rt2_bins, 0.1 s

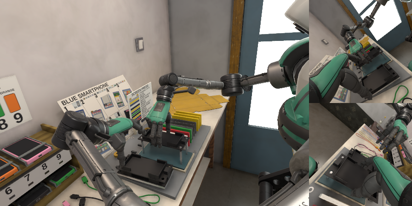R 485 41 103, 0 1 -100, 1 100 1, 74, tips 15 1 125, 24 90 125, 6 91 125, -10 42 56, -22 42 51. L 506 198 165, 0 -34 -94, 2 94 -34, 96, tips 15 12 123, 24 -105 124, 6 -106 125, -10 -40 66, -22 -39 60. Base. Camera 198 558 494, 47 -79 -38, -87 -48 -9

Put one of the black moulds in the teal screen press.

0 128 128 126 128 128 128 98 128 128 128 128 128 128 128 128 128 128 128 128 128 128 128 128 128 128 128 128 128 0 128 128 128 128 128 128 128 128 128 128 128 128 128 128 128 128 128 128
